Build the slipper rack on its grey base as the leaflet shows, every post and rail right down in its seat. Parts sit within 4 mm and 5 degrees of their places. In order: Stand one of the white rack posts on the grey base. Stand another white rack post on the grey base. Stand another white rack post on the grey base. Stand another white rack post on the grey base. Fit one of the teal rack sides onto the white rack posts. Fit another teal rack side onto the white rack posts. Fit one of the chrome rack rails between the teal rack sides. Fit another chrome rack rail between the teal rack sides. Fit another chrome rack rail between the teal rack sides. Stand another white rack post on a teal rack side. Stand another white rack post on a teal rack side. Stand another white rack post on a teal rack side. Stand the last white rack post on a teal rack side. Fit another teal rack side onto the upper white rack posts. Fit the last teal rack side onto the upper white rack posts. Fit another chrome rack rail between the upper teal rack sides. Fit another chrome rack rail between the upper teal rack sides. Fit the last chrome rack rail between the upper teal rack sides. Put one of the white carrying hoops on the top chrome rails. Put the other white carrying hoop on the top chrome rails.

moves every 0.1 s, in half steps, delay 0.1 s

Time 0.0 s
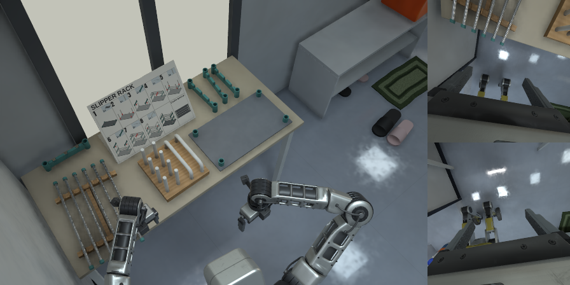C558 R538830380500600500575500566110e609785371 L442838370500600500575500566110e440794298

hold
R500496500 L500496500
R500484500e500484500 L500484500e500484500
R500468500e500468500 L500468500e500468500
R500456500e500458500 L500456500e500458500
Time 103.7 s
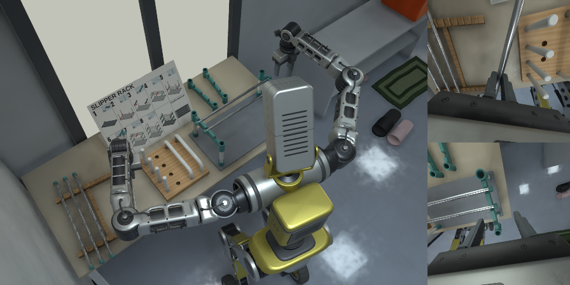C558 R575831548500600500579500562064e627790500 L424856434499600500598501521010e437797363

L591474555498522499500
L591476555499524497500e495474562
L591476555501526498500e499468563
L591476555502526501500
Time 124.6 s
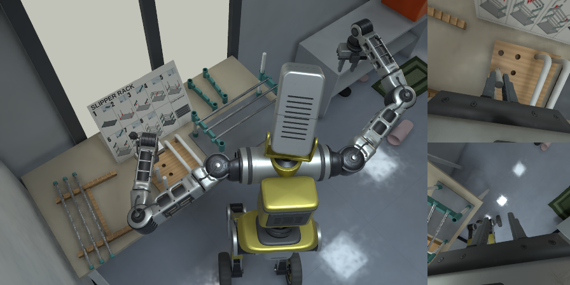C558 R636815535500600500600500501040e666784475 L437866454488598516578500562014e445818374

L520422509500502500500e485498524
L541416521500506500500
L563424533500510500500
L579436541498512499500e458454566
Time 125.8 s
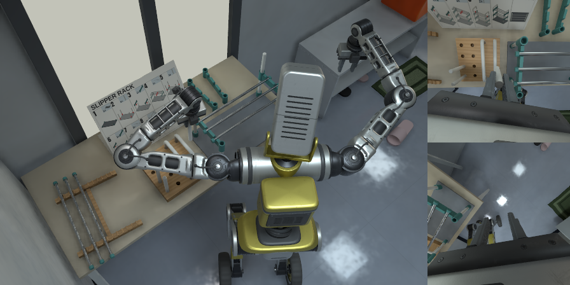C558 R636815535500600500600500501040e666784475 L478826474491598518590500543014e432795420

L570472535501508498500
L577484540501510498500
L588492546500514500500
L597492549500516500500e556452592
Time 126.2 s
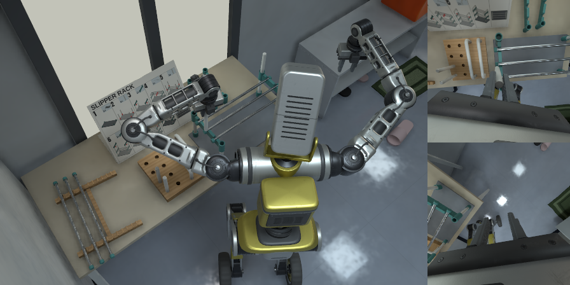C558 R636815535500600500600500501040e666784475 L496819484493598518594500535014e437784438

L601492551501516498500e567456587
L601494551501518498500e572464583
L601494551503518499500e578472579
L601494551503516499500e583476572
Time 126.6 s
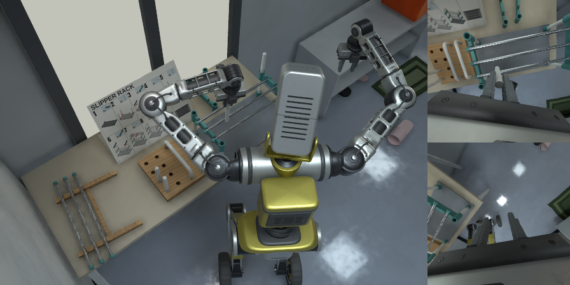C558 R636815535500600500600500501040e666784475 L515818493495598518597501525014e452775458

L603494551501516498500e587482565
L600494552500516500500e590486557
L600494552503516499500e593492550
L600494552503516499500e593494542
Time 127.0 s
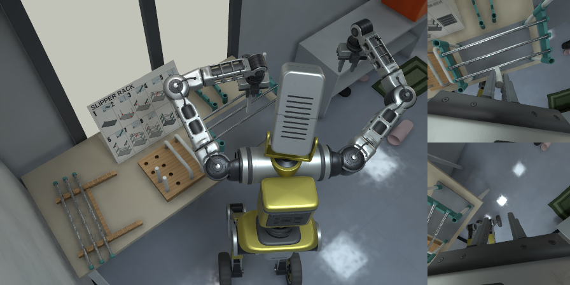C558 R636815535500600500600500501040e666784475 L540817505497598519599501512014e471770472

L600492552503516499500
L600494552500518500500
L600494552500518500500
L600494552503518499500
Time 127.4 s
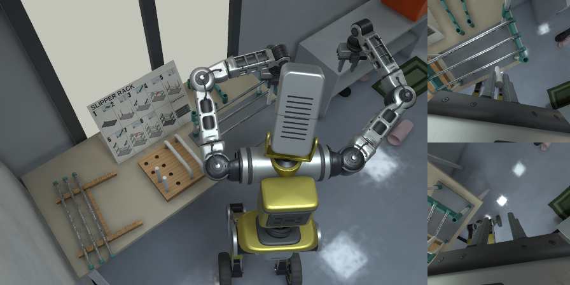C558 R636815535500600500600500501040e666784475 L562816515500598518600501499014e492770480

L596496551503516499500
L587500548503516499500
L561512537
L532524522503504499500
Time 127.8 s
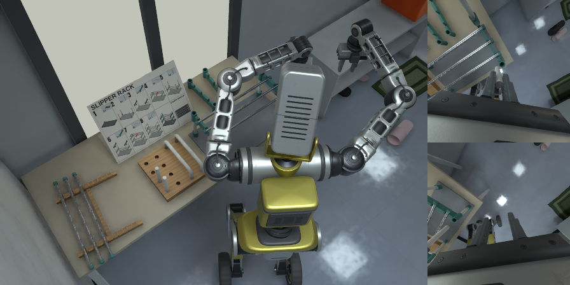C558 R636815535500600500600500501040e666784475 L582815525502598519599500488014e516773482

L511518510
L502506505
hold
hold
hold
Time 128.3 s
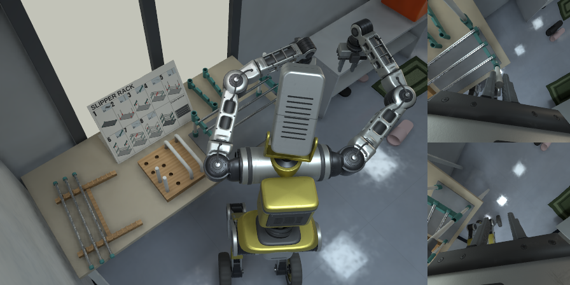C558 R636815535500600500600500501040e666784475 L585819527503598520599500487014e521776482

hold
L498508499
L498516499
L498520499
L500520500
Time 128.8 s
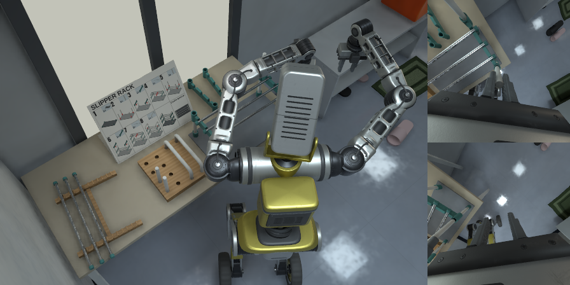C558 R636815535500600500600500501040e666784475 L585821527503598520599500487014e520777483

L500524500
L500528500
L500530500
L500526500
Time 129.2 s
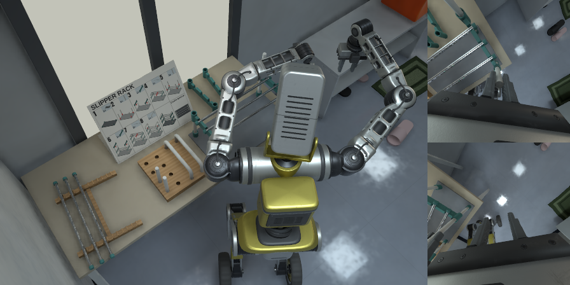C558 R636815535500600500600500501040e666784475 L585826527503598520599500487014e519779484

L500516500
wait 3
L500500500
hold
hold
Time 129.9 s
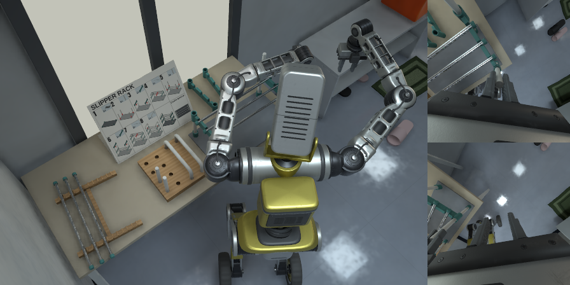C558 R636815535500600500600500501040e666784475 L585829527503598520599500487014e519781484

hold
L500500500500500500523
hold
hold
hold
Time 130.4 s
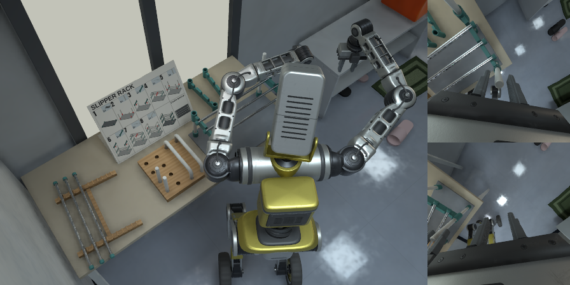C558 R636815535500600500600500501040e666784475 L585829527503598520599500487037e519781484

L500490500
L500466500
L492446497
L478444490500498500500
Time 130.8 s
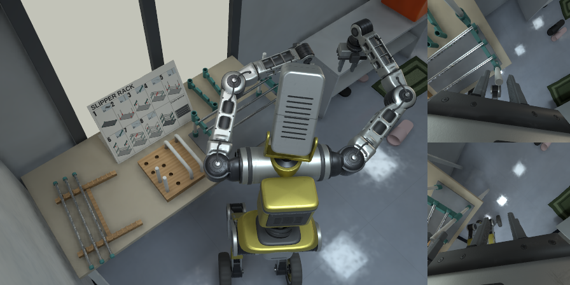C558 R636815535500600500600500501040e666784475 L585824527503598520599500487037e519780484

L457456483500494500500
L439478474498490499500
L423502466496488499500e413490501
L412516460496488499500e399496496
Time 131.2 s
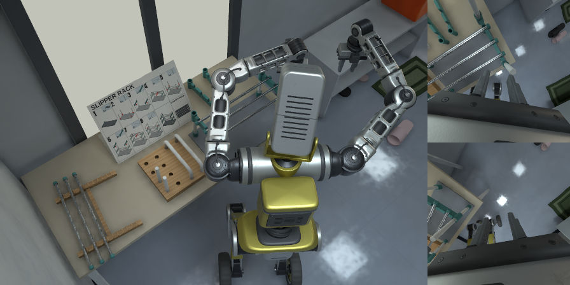C558 R636815535500600500600500501040e666784475 L575817522502598519600499492037e510775483

L403522455496486501500e395504490
L400526452494484500500e396508482
L398528451494484500500
L399528449494484500500
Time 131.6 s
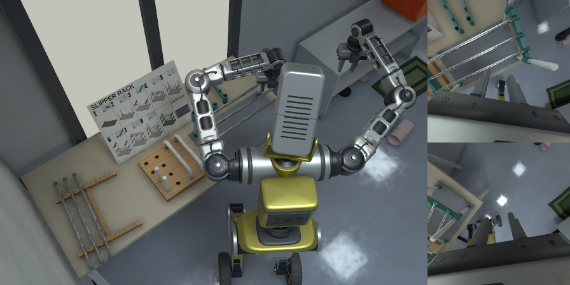C558 R636815535500600500600500501040e666784475 L554821513501599517600498503037e488775481

L400526448494482500500
L402526446494482500500
L402528446494484498500
L402528446494484498500e412522437
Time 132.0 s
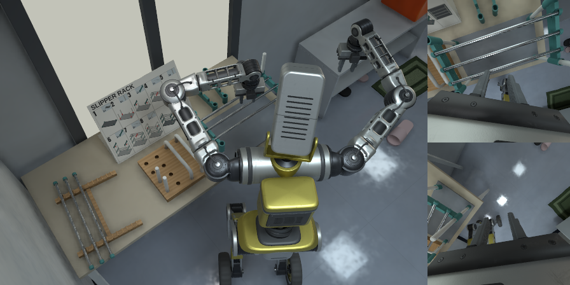C558 R636815535500600500600500501040e666785475 L533827502500599514599498515037e467779474

L403528444494484500500e415520428
L404526443496484501500
L404526443496484501500
L404528441494484500500
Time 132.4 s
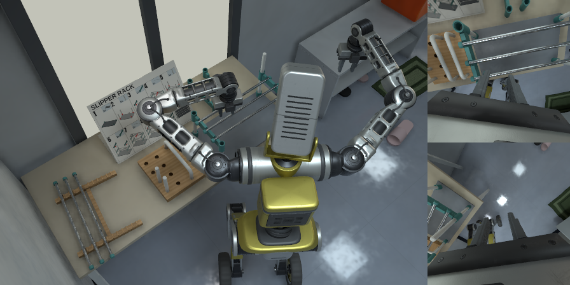C558 R636815535500600500600500501040e666784475 L512832490500599511596497527037e448784458

L405528439494484500500
L407528439496484501500
L408526438496484501500
L410526436494484500500
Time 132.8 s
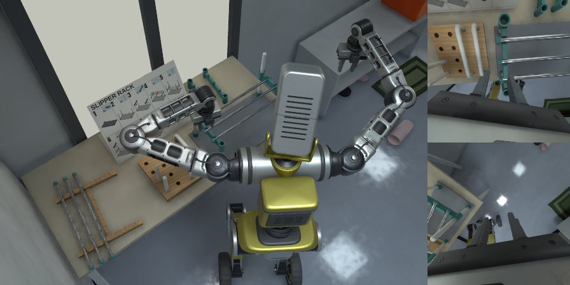C558 R636815535500600500600500501040e666784475 L492838477499600508593498538037e435793435

L410526436494486500500
L410528436496486501500
L411528434496484499500e517542368
L411528433496484499500e530542375
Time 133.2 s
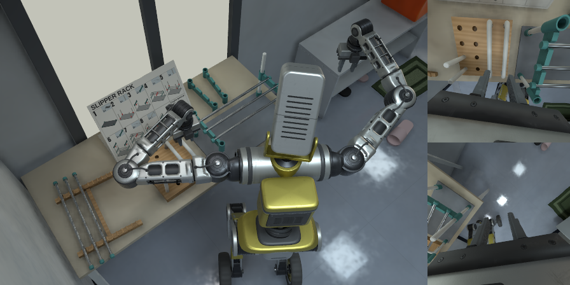C558 R636815535500600500600500501040e666784475 L475843465499600505588498547037e432802407

L413528433496484501500e537536388
L414528431494484500500e543520396
L420526438496486501500e543500414
L435520449497488501500
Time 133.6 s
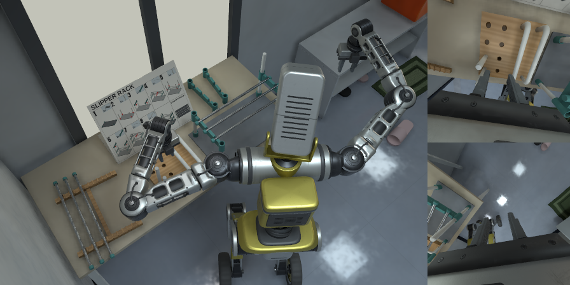C558 R636815535500600500600500501040e666785475 L454850449500600501581499558037e439809381

L455514465497492501500
L478506484
hold
hold
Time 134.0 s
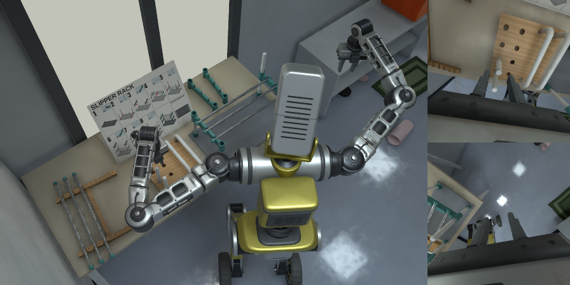C558 R636815535500600500600500501040e666785475 L446853443500600500579500562037e445808372

hold
L500516500
L500534500500498500500
L500546500
L502550501
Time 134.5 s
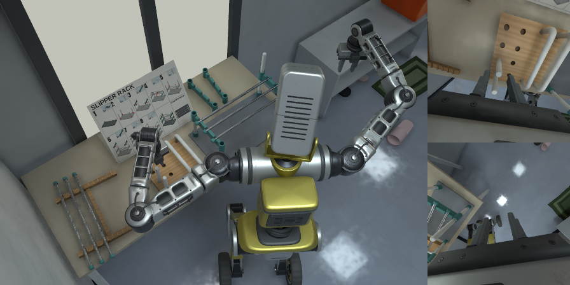C558 R636815535500600500600500501040e666785475 L446856443500600500578500562037e445808371

L502544501e501502496
L500532500e501506503
L500518500
L500506500
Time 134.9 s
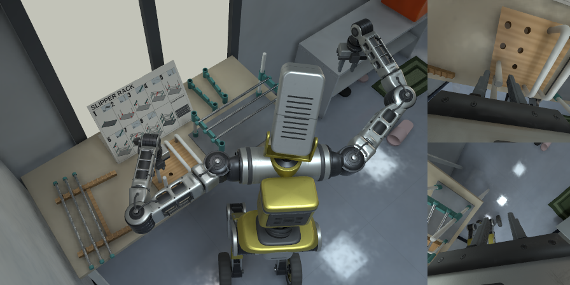C558 R636815535500600500600500501040e666784475 L446865443500600500578500562037e445808371

hold
L500498500500500500462
hold
L500500500
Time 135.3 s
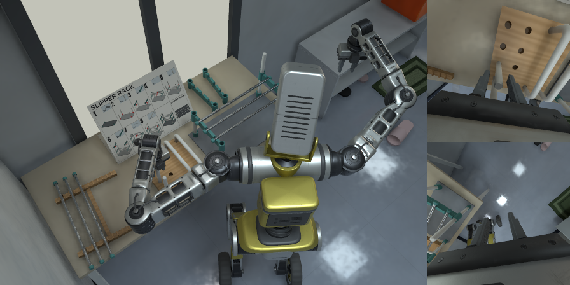C558 R636815535500600500600500501040e666784475 L446866443500600500578500562032e445808371

hold
hold
hold
L500472500
L501442503
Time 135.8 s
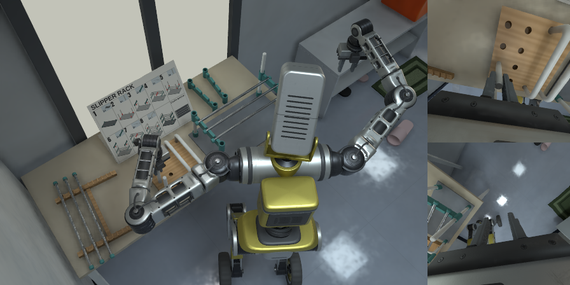C558 R636815535500600500600500501040e666784475 L446866443500600500578500562014e445808371

L509424516e485502524
L519422536e469500546
L534430561e454490577
L545440577e449480603
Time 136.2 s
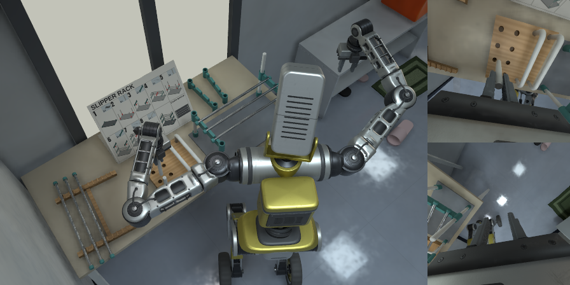C558 R636815535500600500600500501040e666784475 L449850448500600500578500562014e442808376

L550446588e452476617
L549446589
L550446588
L550446588
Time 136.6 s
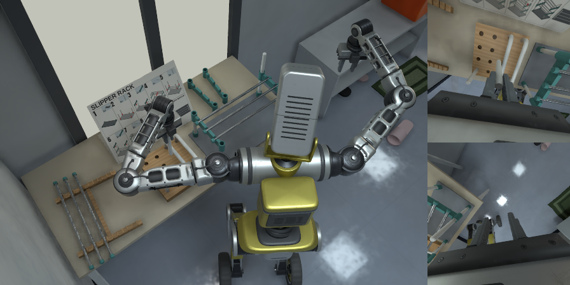C558 R636815535500600500600500501040e666785475 L458839464500600499578501562014e433803400

L550448588
L550448588
L548446587e521464609
L548446587e530458602
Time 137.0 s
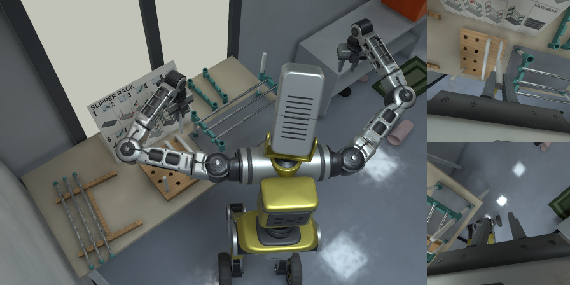C558 R636815535500600500600500501040e666785475 L470826485500600499578500562014e432796426

L545450582
L542460572
L529484551
L517508529
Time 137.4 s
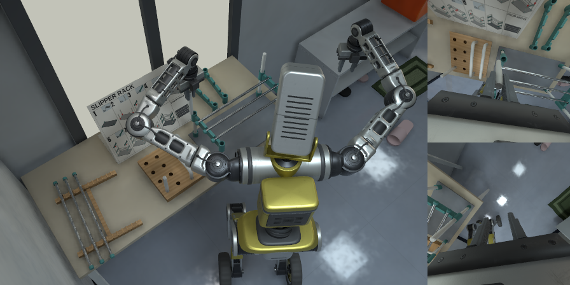C558 R636815535500600500600500501040e666784475 L480817502500600499578501562014e440789446

L506514513
hold
hold
hold
L498508499
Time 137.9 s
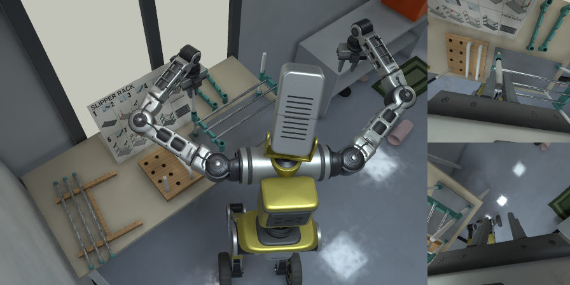C558 R636815535500600500600500501040e666784475 L481818504500600500578500562014e441788449

L498516499502500501500
L500520500
L500522500
L499526502
